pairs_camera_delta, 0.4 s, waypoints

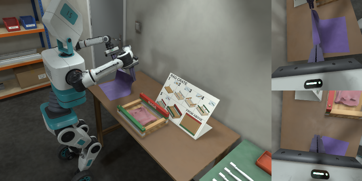R -14 -93 1569, 20 86 46, -80 42 -44, 2. L -162 -219 1719, 36 91 21, -80 42 -43, 2. Base. Camera 941, 4 -83 -56

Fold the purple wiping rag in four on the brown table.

R: position x=+49 y=+27 z=+65 rotation rx=+0.1 ry=+0.0 rz=-0.1 grip=-2 | L: position x=+50 y=+28 z=+65 grip=+1 | base forward=+0 left=+0 turn_left=+0.0
